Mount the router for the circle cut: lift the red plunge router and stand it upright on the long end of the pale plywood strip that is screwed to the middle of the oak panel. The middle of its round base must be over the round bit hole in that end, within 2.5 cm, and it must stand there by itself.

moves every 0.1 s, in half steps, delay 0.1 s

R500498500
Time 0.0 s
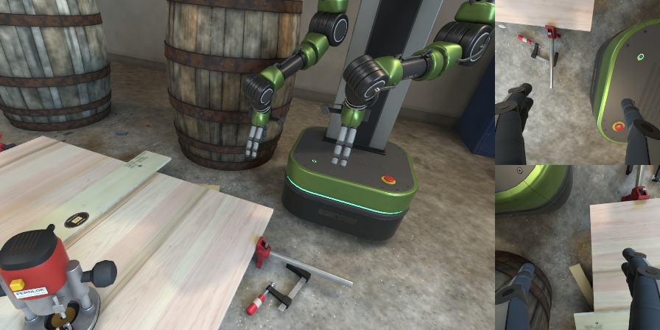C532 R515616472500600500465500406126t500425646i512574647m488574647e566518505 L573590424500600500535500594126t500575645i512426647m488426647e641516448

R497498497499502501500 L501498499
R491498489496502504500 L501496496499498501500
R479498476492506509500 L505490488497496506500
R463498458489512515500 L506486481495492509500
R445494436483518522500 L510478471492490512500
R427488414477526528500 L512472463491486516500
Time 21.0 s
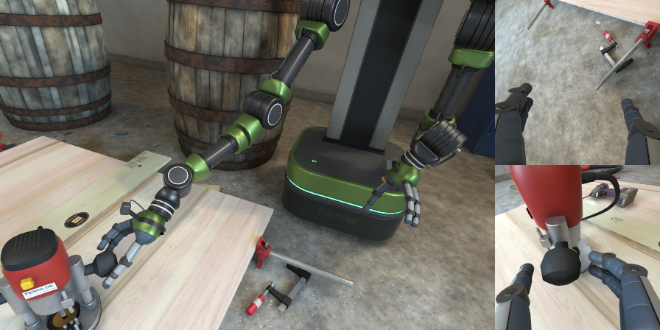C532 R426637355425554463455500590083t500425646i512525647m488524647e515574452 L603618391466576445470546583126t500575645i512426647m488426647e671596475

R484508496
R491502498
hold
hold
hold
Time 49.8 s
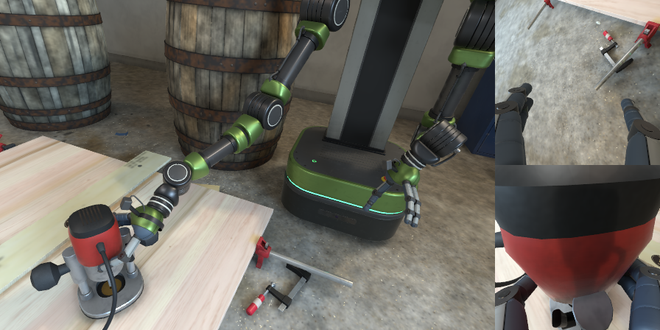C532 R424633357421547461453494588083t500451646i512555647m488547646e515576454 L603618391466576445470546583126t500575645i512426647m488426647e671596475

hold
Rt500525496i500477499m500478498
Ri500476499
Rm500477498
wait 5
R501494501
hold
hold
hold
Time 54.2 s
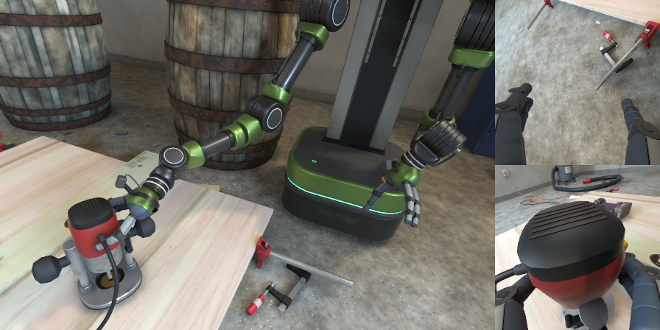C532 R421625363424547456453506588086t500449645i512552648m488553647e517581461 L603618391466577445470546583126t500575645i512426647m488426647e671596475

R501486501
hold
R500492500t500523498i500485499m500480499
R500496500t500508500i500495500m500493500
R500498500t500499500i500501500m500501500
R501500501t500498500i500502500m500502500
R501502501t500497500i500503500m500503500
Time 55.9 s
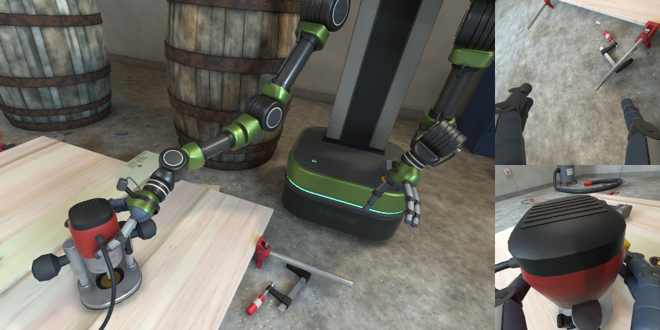C532 R420627363423545456452502587113t500434645i512565646m488564647e516580460 L603618391466576445470546583126t500575645i512426647m488426647e671596475

R500528500509494517500
R500526500509494517500
R500518500508494512500
R500512500505496510500
hold
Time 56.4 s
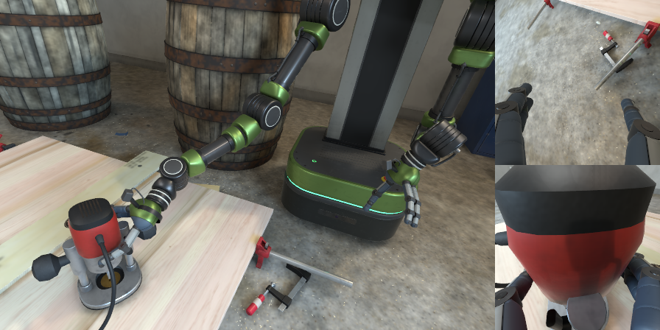C532 R420632363420540455449492585112t500435645i512564646m488564647e515578458 L603618391466576445470546583126t500575645i512426647m488426647e671596475

hold
hold
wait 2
R503496500500504500500t500505500i500495500m500496500
R503496500499510499500
R504496498499512499500t500505500i500495500m500496500
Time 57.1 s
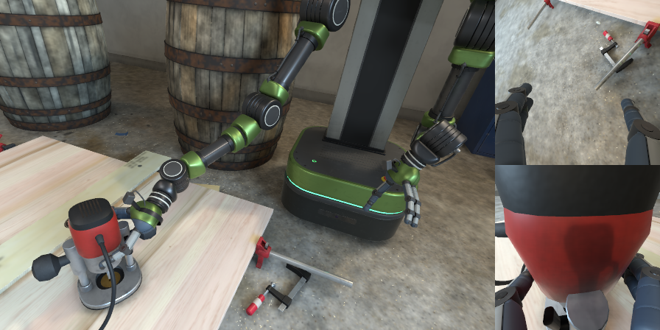C532 R420633363419538455448490585112t500435645i512564646m488564647e514578458 L603618391466576445470546583126t500575645i512426647m488426647e671596475

R503496500499512499500t500505500i500494500m500495500
Rt500505500i500494500
Rt500505500i500494500m500495500
Rt500505500i500494500m500495500
Rt500505500i500499500m500495500
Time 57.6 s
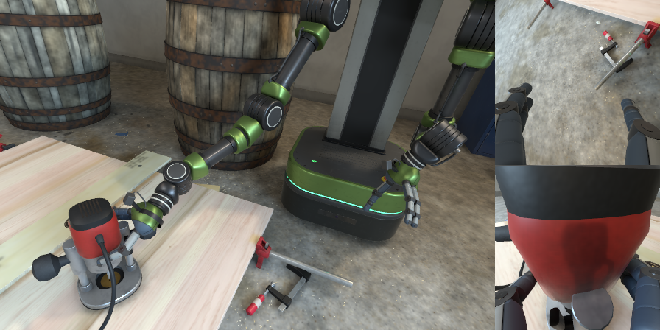C532 R420633363417539460453491588096t500443645i512555646m488557647e516578457 L603618391466576445470546583126t500575645i512426647m488426647e671596475

Rt500505500m500495500
Rt500505500m500495500
Rt500501500m500495500
Rm500495500
Rm500495500
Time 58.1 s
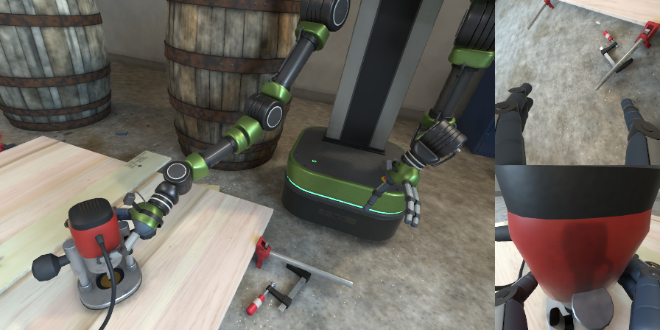C532 R420633363417539460454491588086t500449645i512555646m488549647e516578457 L603618391466576445470546583126t500575645i512426647m488426647e671596475

R500498500m500495500
Rt500505500i500496501m500497500
Rt500515500i500488501m500490500
Rt500525498i500481500m500483499
Rt500526497i500478500m500480498
Rt500527496i500477499m500479497
hold
R501496501i500476499
R501494501m500478498
R501490501
R501486501
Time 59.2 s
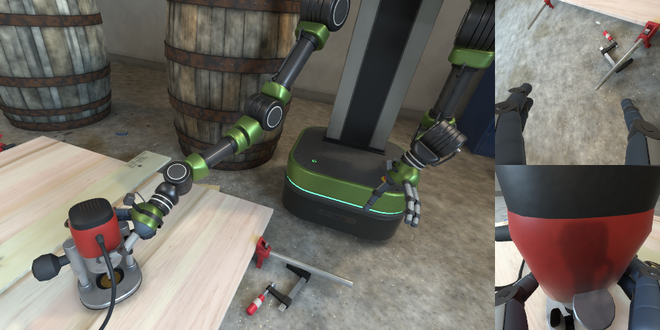C532 R420633363417539461454491588080t500452645i512553646m488546646e516578457 L603618391466576445470546583126t500575645i512426647m488426647e671596475

R500484500
R500480500
R499478499
R499474499
R499470499
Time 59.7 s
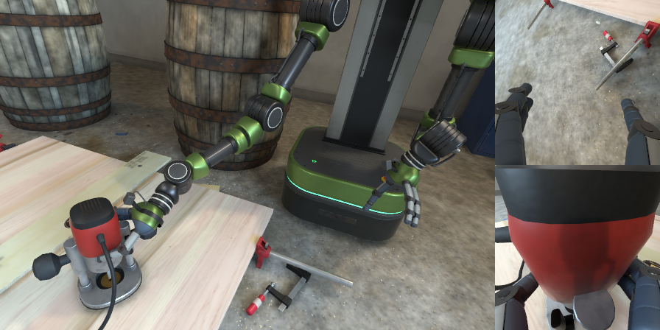C532 R421633363417540461454491588080t500452645i512553646m488545647e517579458 L603618391466577445470546583126t500575645i512426647m488426647e671597475

R499464499
R500460497
R500454497
R500452497
R499452499
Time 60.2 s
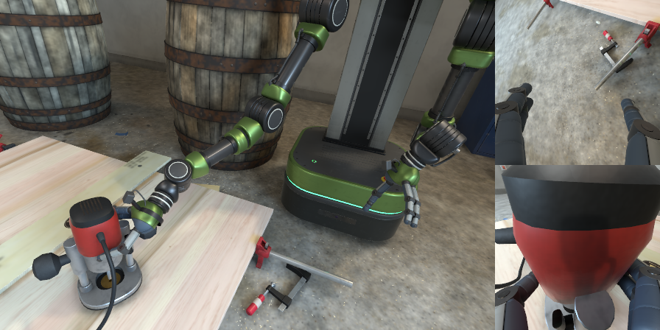C532 R421632363417540461454490588080t500452645i512553647m488545647e517580458 L603618391466577445470546583126t500575645i512426647m488426647e671597475

R499458499
hold
hold
R501470499
hold
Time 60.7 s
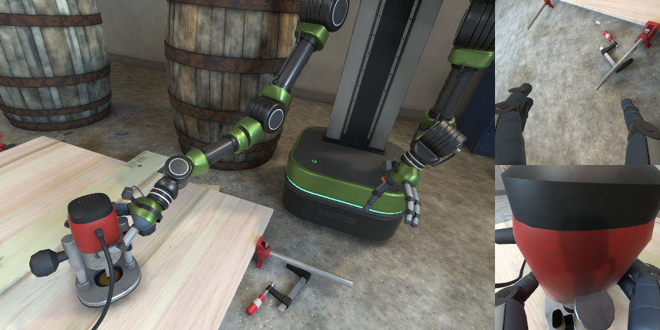C532 R420629363417540461454490588080t500452645i512553647m488545647e518580459 L603618391466577445470546583126t500575645i512426647m488426647e671596475

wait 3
R500470500
R500468503499500501500
R499464507
R498460514500502503500
R495456523499504504500
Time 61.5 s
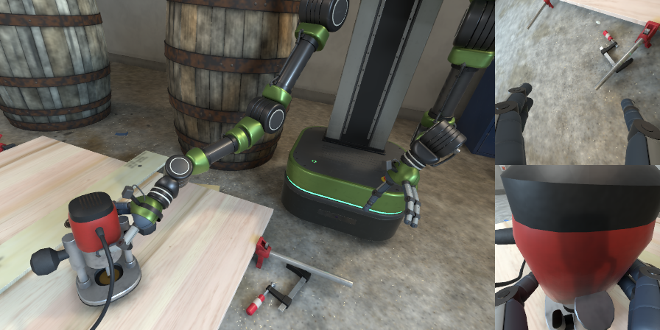C532 R420629364417540462454490588080t500452645i512553647m488545647e518581460 L603618391466577445470546583126t500575645i512426647m488426647e671596475

R492452536499506504500
R490450550497508503500
R488448567499510501500
R485448581500514503500
R483452596500516503500
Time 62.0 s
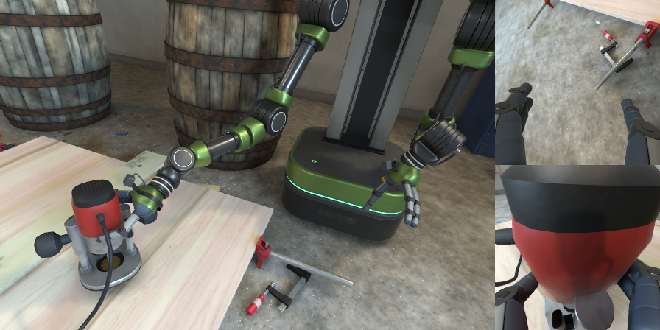C532 R419625373415541466459490591080t500452645i512553647m488545647e521584465 L603618391466577445470546583126t500575645i512426647m488426647e671596475

R479454606499518504500
R479460616499518504500
R477462620499518504500
R476466624499518504500
R476470627500518503500
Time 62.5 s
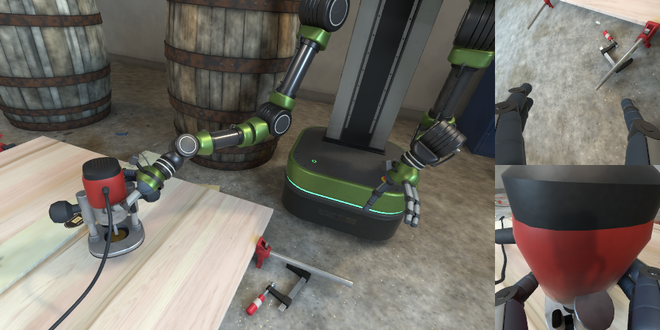C532 R414622395412541477470489595080t500452645i512553647m488545647e527590475 L603618391466577445470546583126t500575645i512426647m488426647e671596475

R476472627500520503500
R476472627500520503500
R476472627499520504500
R476472627499520504500
R476472627499520504500
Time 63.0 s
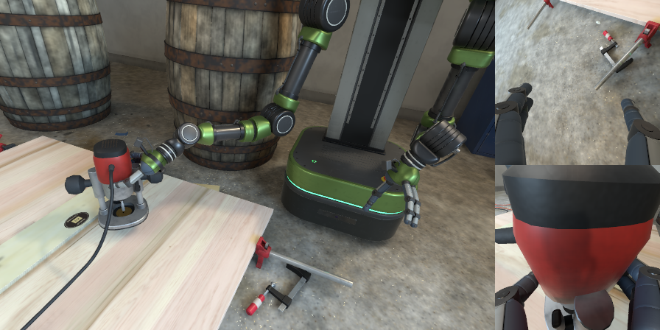C532 R408622420409541489483488598080t500452645i512553647m488545647e532594484 L603618391466577445470546583126t500575645i512426647m488426647e671596475

R476472627500518503500
R476472627500518503500
R476472627500518503500
R476472627500520503500
R475472629499520504500
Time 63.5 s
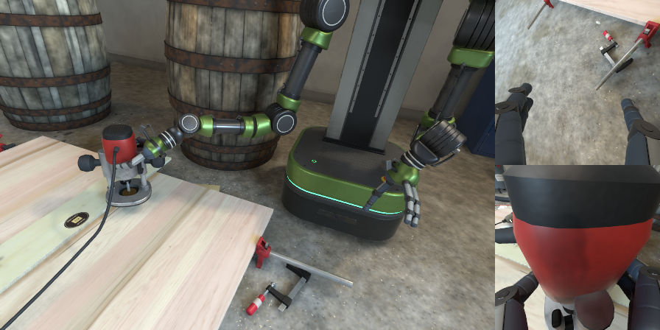C532 R403622443409541500495488599080t500452645i512553647m488545647e535595490 L603618391466577445470546583126t500575645i512426647m488426647e671596475

R475474629499520504500
R476474627499518504500
R476474624500518503500
R477474623500518503500
R477474617500518503500
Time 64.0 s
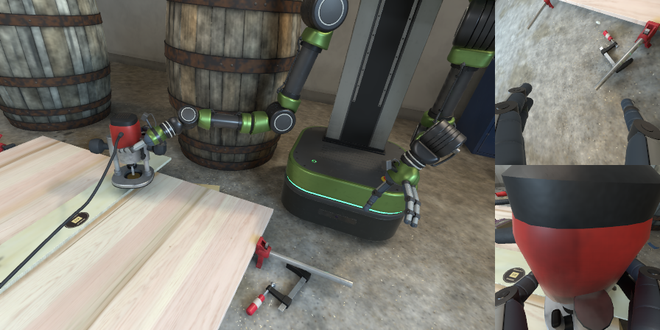C532 R398622470410541514510488599080t500451645i512552647m488544647e535596494 L603618391466577445470546583126t500575645i512426647m488426647e671596475

R481464613499516504500
R485466603499516504500
R482480594499514504500
R482488579499512504500
R485492564497508503500
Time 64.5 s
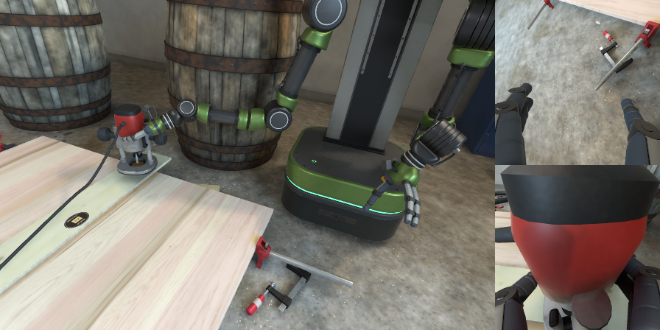C532 R394622490412540524520487597080t500449645i512551647m488543647e533595497 L603618391466577445470546583126t500575645i512426647m488426647e671596475

R494474548497506503500
R496468534499504504500
R500468524
R499474516500502503500
hold
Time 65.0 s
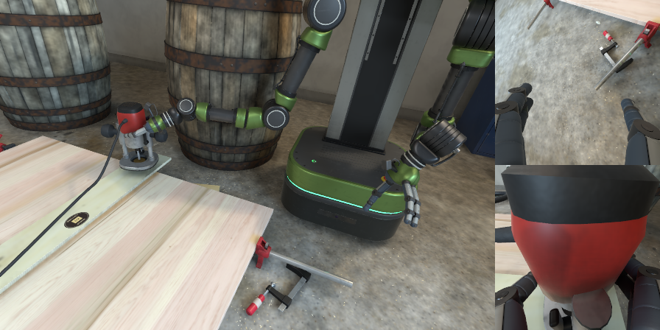C532 R392624500413540528525488596080t500450645i512551647m488543647e531595499 L603618391466576445470546583126t500575645i512426647m488426647e671596475

R500472506
hold
hold
hold
hold
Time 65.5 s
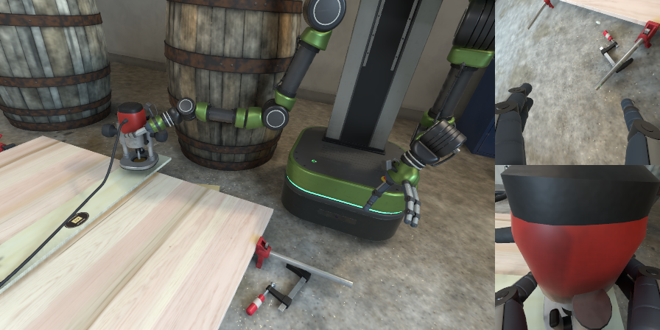C532 R392624501413541528525487596080t500450645i512551647m488543647e531595499 L603618391466577445470546583126t500575645i512426647m488426647e671596475

hold
R500472500499500504500
hold
hold
hold
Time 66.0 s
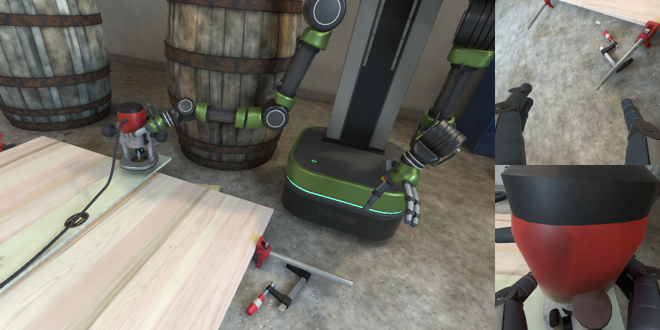C532 R391624501413541528526488596080t500450645i512551647m488543647e531595499 L603618391466577445470546583126t500575645i512426647m488426647e671596475

hold
hold
R501476501
R499480504
R497484506
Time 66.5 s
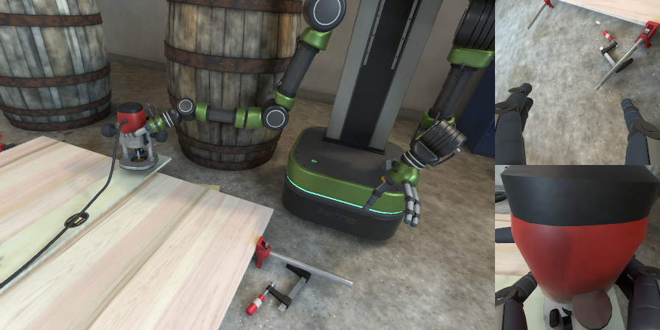C532 R391624501413540528526488596080t500450645i512551647m488543647e531595499 L603618391466577445470546583126t500575645i512426647m488426647e671596475

R496486507
R497488506
R497488506
hold
hold
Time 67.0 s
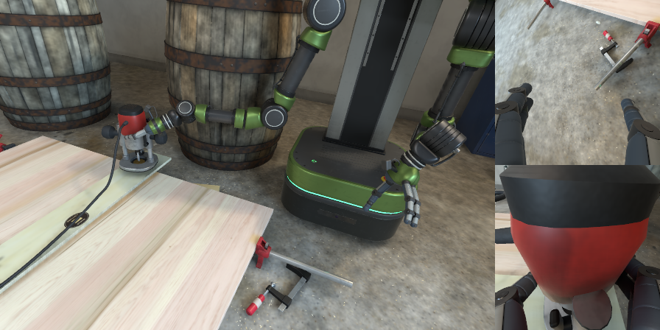C532 R391627502413540529526488596080t500450645i512551647m488543647e530594499 L603618391466577445470546583126t500575645i512426647m488426647e671596475

hold
R500472500
hold
hold
hold
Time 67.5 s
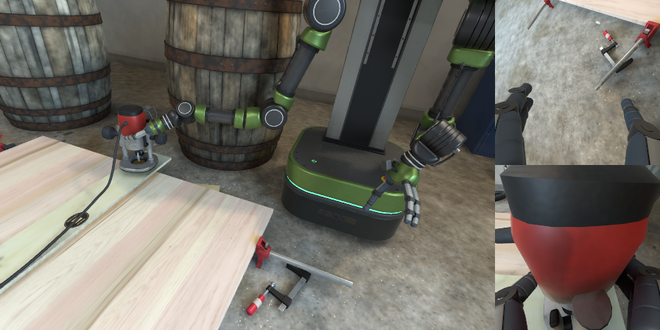C532 R390628502413540528526488596080t500450645i512551647m488543647e530594499 L603618391466577445470546583126t500575645i512426647m488426647e671596475

R500474500
hold
R499476501
R499476501499498504500
hold
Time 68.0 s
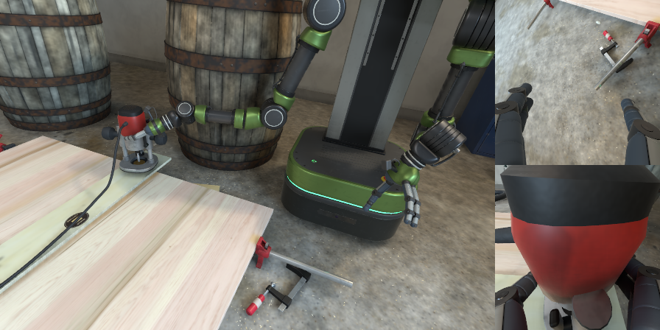C532 R390628502413541528526488596080t500450645i512551647m488543647e530594499 L603618391466577445470546583126t500575645i512426647m488426647e671596475

R499476501
R500478500
R500480500
R500480500
R500480500
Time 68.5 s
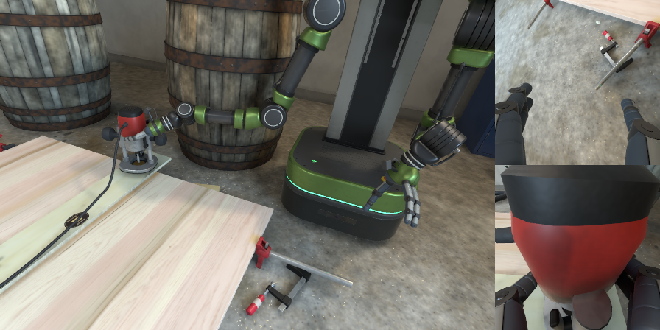C532 R390629502413540528525488596080t500450645i512551647m488543647e529594499 L603618391466577445470546583126t500575645i512426647m488426647e671596475

R503482500
R507484498
R507486498
R508488497
R504482498
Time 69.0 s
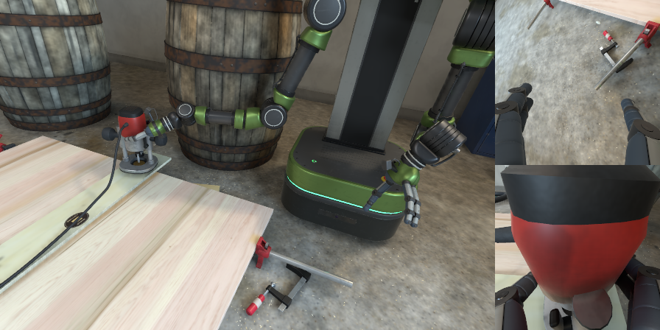C532 R390629502413540528525489596080t500450645i512551647m488543647e529594499 L603618391466576445470546583126t500575645i512426647m488426647e671596475

hold
R503482500
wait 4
R504482501
R506482503
hold
R504482504
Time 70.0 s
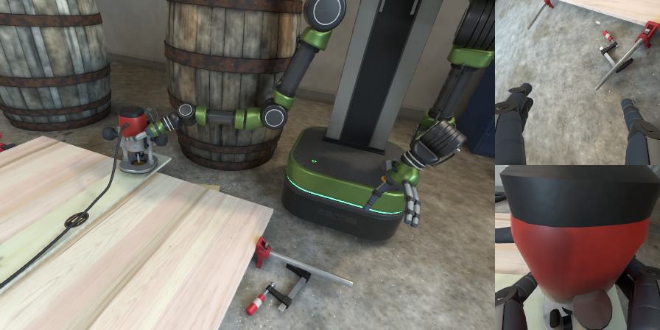C532 R391629502413540528525489596080t500450645i512551647m488543647e530594499 L603618391466576445470546583126t500575645i512426647m488426647e671596475

hold
R504482504
hold
hold
hold
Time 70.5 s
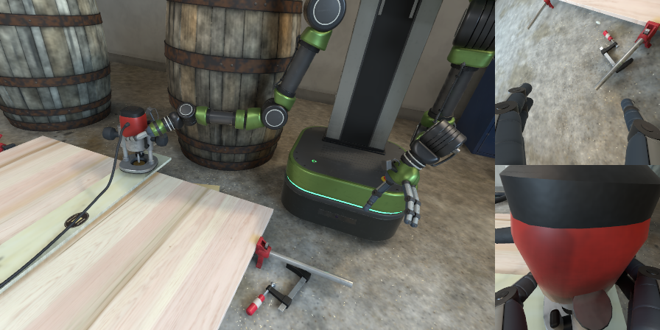C532 R391629503412540527525490596080t500450645i512551647m488543647e530594500 L603618391466577445470546583126t500575645i512426647m488426647e671596475

hold
R503482503
R504484504
hold
hold
R504482504
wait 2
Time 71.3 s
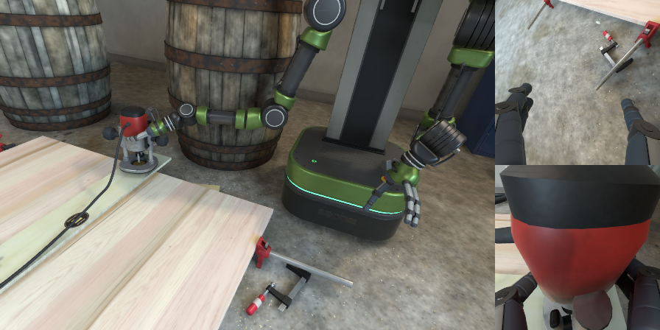C532 R391629503412540527525490596080t500450645i512551647m488543647e530594500 L603618391466576445470546583126t500575645i512426647m488426647e671596475

hold
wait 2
R500474500
R500478500
R500480497
R500484497
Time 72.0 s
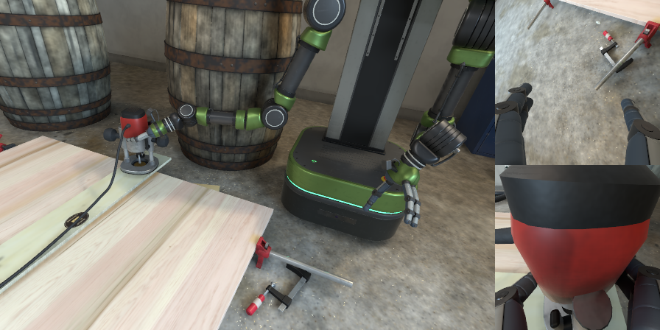C532 R392631503413540527525489596080t500450645i512551647m488543647e530594500 L603618391466577445470546583126t500575645i512426647m488426647e671596475

R500488497
R500490497
R501494499
R503496500
R501500501
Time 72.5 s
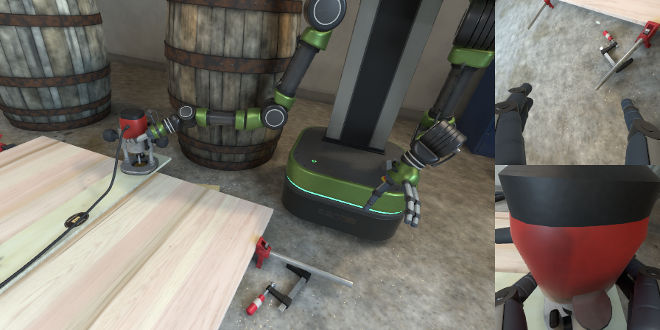C532 R391631502412539528525488596080t500450645i512551647m488543647e530594499 L603618391466576445470546583126t500575645i512426647m488426647e671596475

R501502501
R503504503
hold
R504486498500500500500
R503484500499500499500
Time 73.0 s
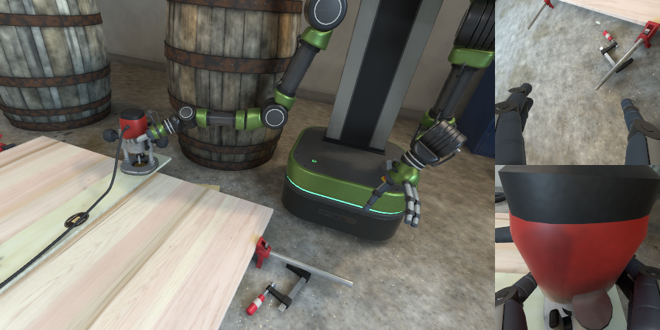C532 R391632502412538528526488596080t500450645i512551647m488543647e530594499 L603618391466576445470546583126t500575645i512426647m488426647e671596475

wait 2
R503486503
hold
R499498504t500525498i500482500m500484498
R499500504t500510500i500493500m500493499
R499504504t500499500i500501500m500501500
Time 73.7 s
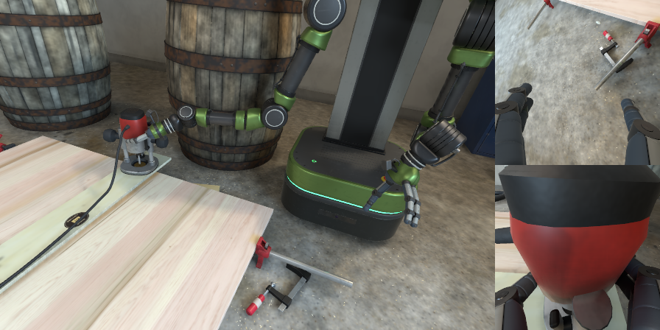C532 R391631502412539528526488596080t500450645i512551647m488543647e530594499 L603618391466576445470546583126t500575645i512426647m488426647e671596475

R500506503t500498500i500502500m500502500
R501508501t500498500i500503500m500503500
Rt500498500i500504500m500503500
Rt500493501i500510500m500515500
R506510500t500484501i500518500m500522500
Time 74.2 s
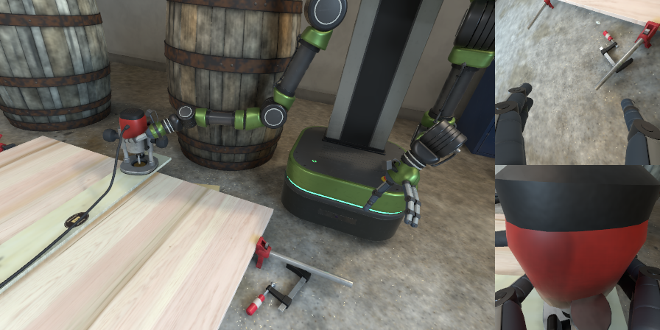C532 R390631503412538528526488596089t500445644i512554647m488547647e529594500 L603618391466576445470546583126t500575645i512426647m488426647e671596475

Rt500480500i500516500m500524499
Rt500487500i500511499
R504500498499500499500
R508496497i500501500m500502500
R514490494
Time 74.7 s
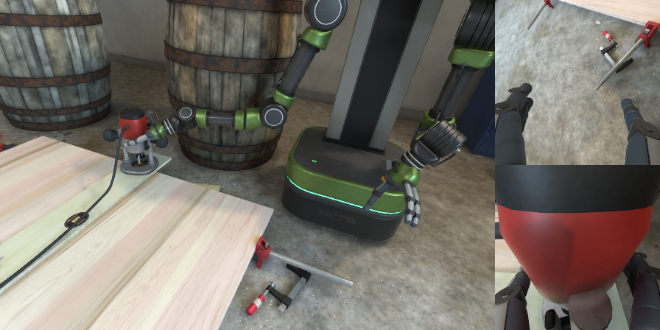C532 R391633503412539528526488596126t500425645i512574646m488574646e529594500 L603618391466576445470546583126t500575645i512426647m488426647e671596475

R528480490
R545470487
R567458480
R585446475
R599436468
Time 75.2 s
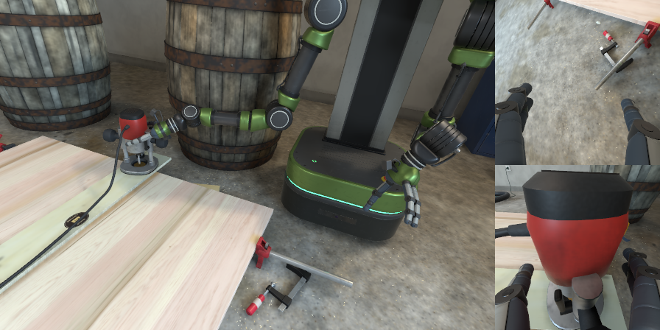C532 R397629501413540528526489596126t500425645i512574647m488574646e536596499 L603618391466576445470546583126t500575645i512426647m488426647e671596475

R609432467
R606434467
R595440470
R575452477
R553464483
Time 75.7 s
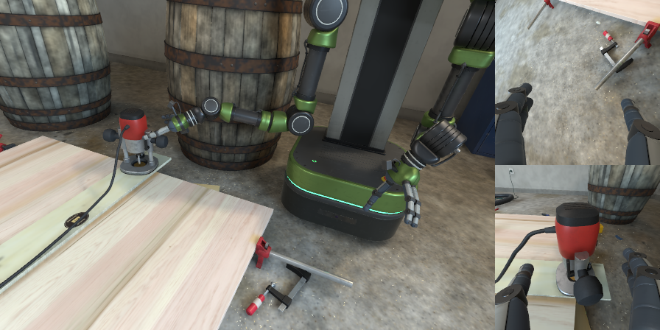C532 R417617494413540528525489596126t500425645i512574647m488574646e556598498 L603618391466576445470546583126t500575645i512426647m488426647e671596475

R532478491
hold
hold
hold
hold
